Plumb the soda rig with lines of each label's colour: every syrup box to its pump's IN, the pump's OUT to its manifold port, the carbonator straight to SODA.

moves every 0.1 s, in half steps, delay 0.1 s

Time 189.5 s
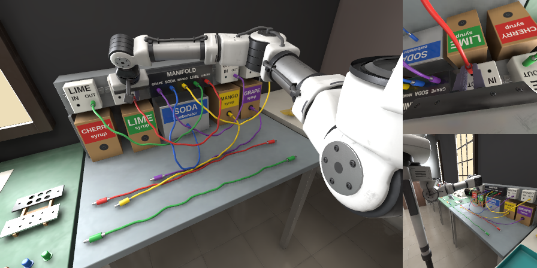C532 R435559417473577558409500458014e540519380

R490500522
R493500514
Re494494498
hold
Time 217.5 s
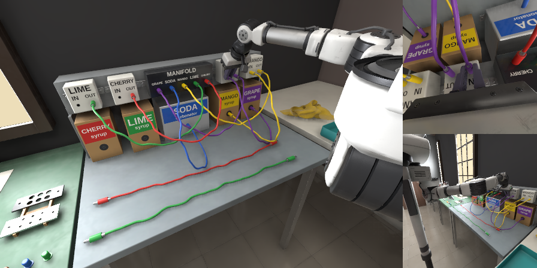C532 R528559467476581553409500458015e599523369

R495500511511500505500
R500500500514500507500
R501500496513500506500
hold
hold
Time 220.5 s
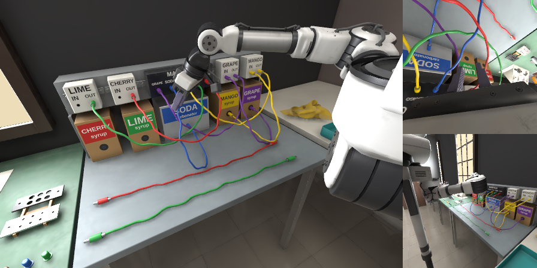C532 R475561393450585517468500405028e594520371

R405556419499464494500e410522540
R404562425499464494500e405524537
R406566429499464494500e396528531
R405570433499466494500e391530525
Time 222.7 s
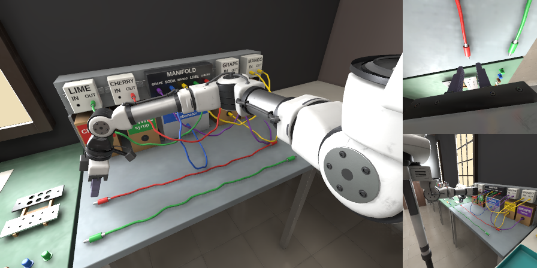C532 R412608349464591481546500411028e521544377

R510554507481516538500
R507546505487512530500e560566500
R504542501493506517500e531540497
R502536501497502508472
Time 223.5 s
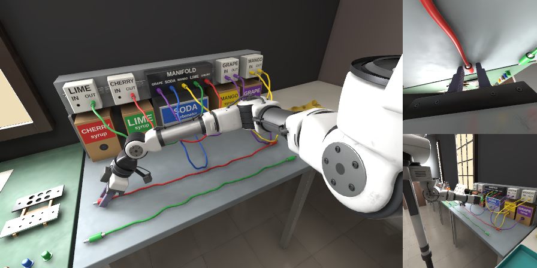C532 R414621350439576477536500407022e537561378

hold
hold
R500504500
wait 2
R499468502499506497500
R497436505499516497500
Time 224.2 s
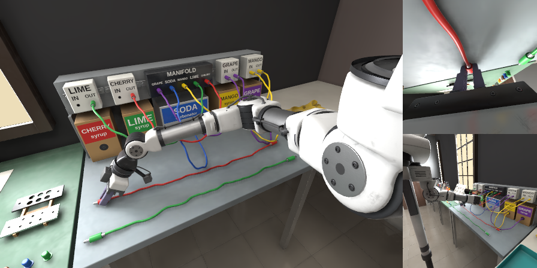C532 R414621350439576477536500407014e537561378

R486434524501540498500
R478464546502560501500
R471486560502572501500
R470494565500576500500e462514488
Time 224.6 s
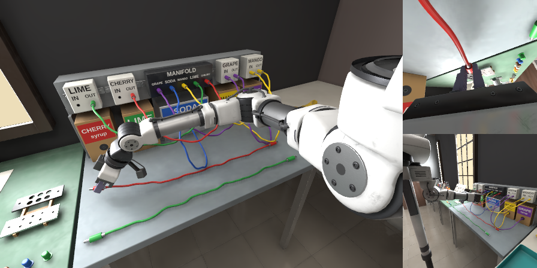C532 R411610356436577496507500400014e536556379

R472496563500578500500e452516484
R473496564502578501500e443516481
R476496564502578501500e436514476
R479496563502576501500e427508472
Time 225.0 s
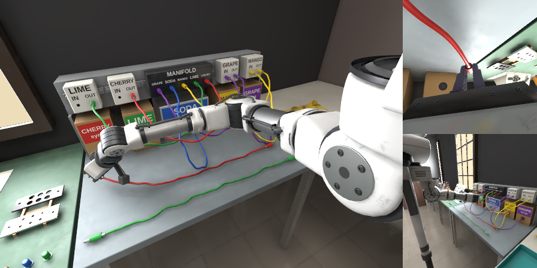C532 R406610369443577529455500411014e527559376

R480496561500576500500e419502466
R480498561500574500500e417498462
R479500566500562500500e424494463
R479506570501546498500e439494465
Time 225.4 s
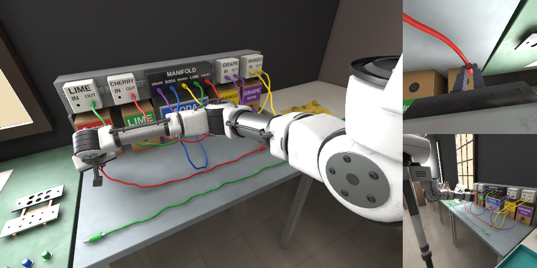C532 R401609382464577553417500444014e512560370

R478508567500526500500e456494475
R481512557e474496485
R488508535
R497504515500500500500
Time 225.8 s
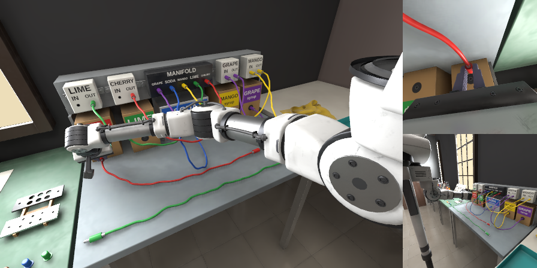C532 R397611395473577558409500458014e503559365

R500500500
hold
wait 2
R501490516
R501480530
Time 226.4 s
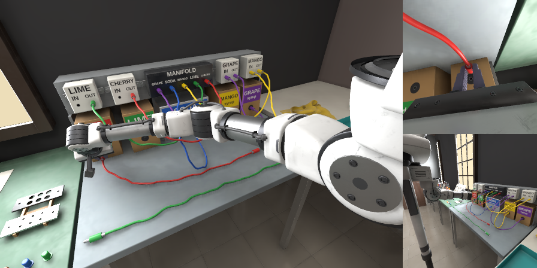C532 R397611395473577558409500458014e502559364

R500482536
R494494527
R490500525
R488500521
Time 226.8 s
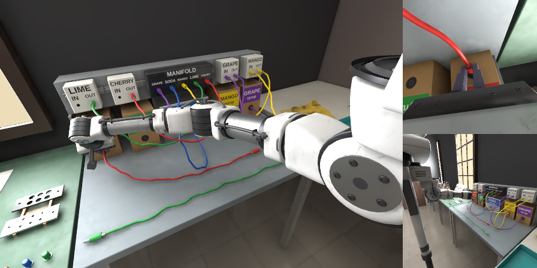C532 R397608402473577558409500458014e502558365

R493500517
hold
hold
hold
R494502513
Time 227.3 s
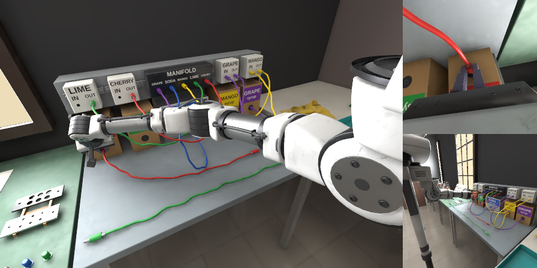C532 R396608403473577558409500458014e500557363

R491504520
R489504527
R486506531
R488504525498500499500
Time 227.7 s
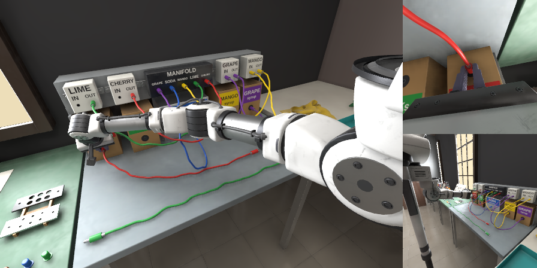C532 R395608405474578557409500458014e499557362

R490502525494500498500
hold
R490500525
hold
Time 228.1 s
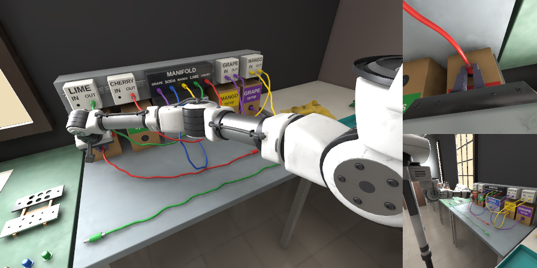C532 R395608405476581553409501458014e497556361

hold
R495500511510500507500
R500500500515500510500e523504516
R502500497
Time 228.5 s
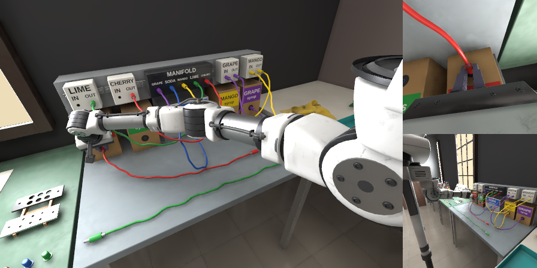C532 R395608405475580555409500458014e497556361

hold
hold
R501500498501500498515
hold
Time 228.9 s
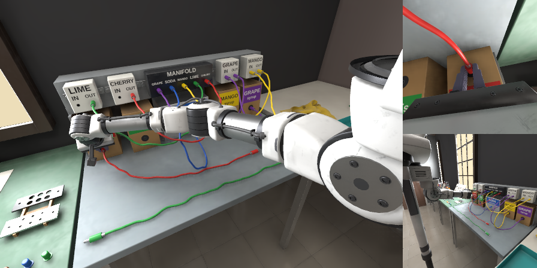C532 R395608405473577558409499458014e500557363

hold
hold
hold
hold
R511476473500498500500
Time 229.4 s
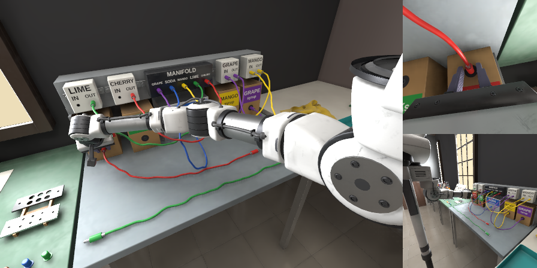C532 R395608405473577558409500458029e500557363

R522456443498492499500
R530460409497474498500e555494537
R531486388492454494500e566504538
R532508372490436493500e568512535
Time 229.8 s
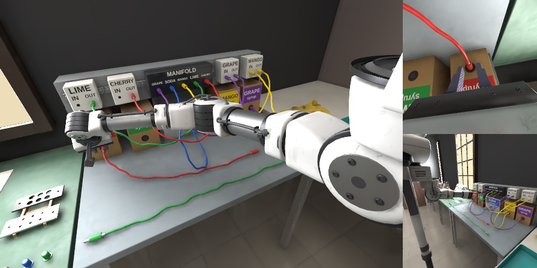C532 R398602395469577556413500451029e506555367

R533516363490428490500e566516528
R534518361491424489500e553510522
R535518364492424487500e542506517
R540516367493424485500e533500513
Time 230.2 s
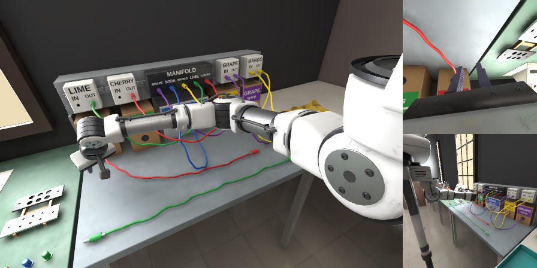C532 R405604368453582532444500417029e518558374

R544512368493424485500e523498509
R547510370496422485500e513492506
R549510371499422484500e501490503
R554508372500422486500e493490500
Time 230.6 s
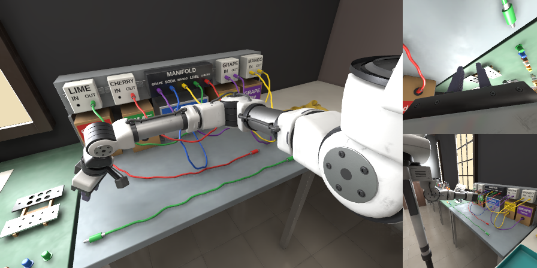C532 R413606342451587504492501400029e523557376

R552504381500428486500e485490497
R536502423501452491500e488494497
R514502469e492498497
R502502494e498502499
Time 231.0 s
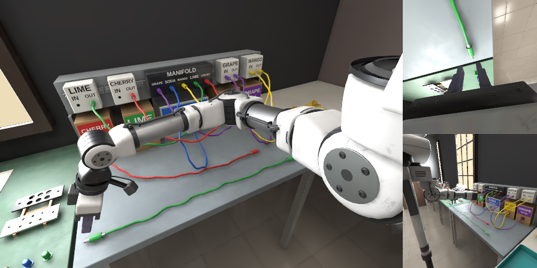C532 R422607321462591485537501407029e521555375

R500502500498500499500e498502499
R500500500e500500500
Re500498500
hold
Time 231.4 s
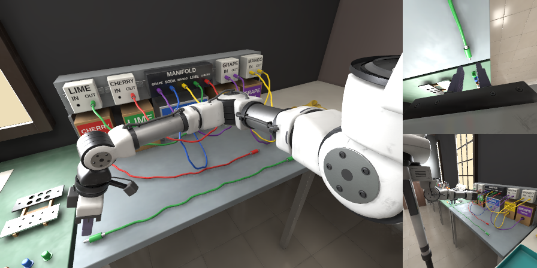C532 R422608320462591484539500408029e521556375

hold
hold
R502522501491502520500
R503544502484502538500
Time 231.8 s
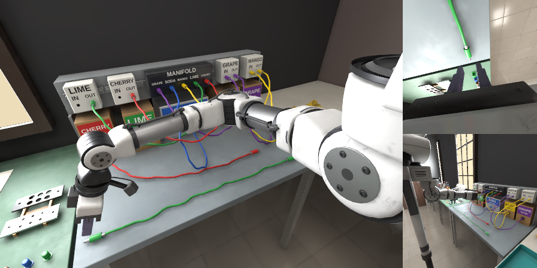C532 R422608320462591484539500408029e521555375

R508554503483502539500
R504548501488502528500
R503542499494500515500
R500536500498500506471
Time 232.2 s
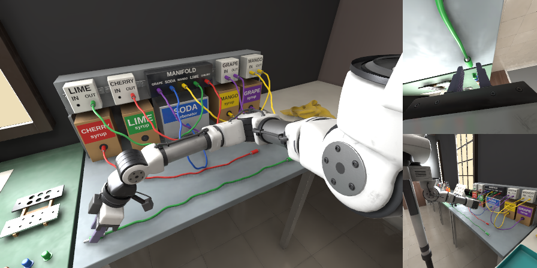C532 R423617320443579477538500407029e537571375

Re504508498
R500508500
hold
hold
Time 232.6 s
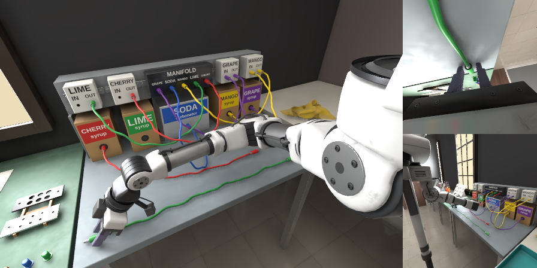C532 R423621320440577476538500407024e539574374

hold
hold
hold
R499468502500502500500
R497432508500506500500e493466514
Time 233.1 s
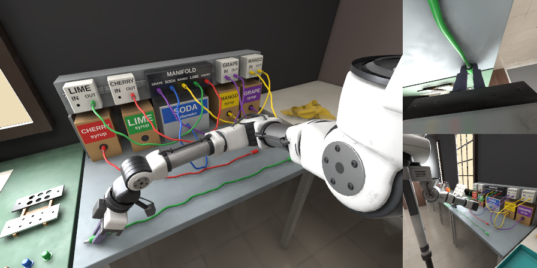C532 R423621320440577476538500407014e539574374

R485412533500518500500e489458517
R472420563500534500500e487464513
R468438600500552500500e493476507
R475454621500564500500
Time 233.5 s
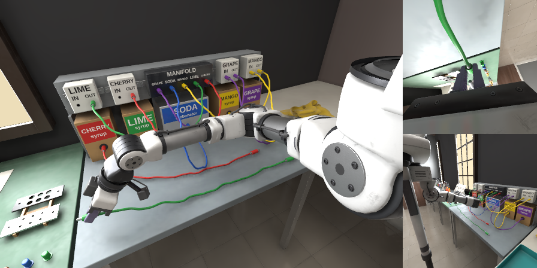C532 R420605329437577486522500402014e537568376

R493468631502570501500
R513480630502574501500
R534494620502574501500e522510500
R554504609500574500500e526514498
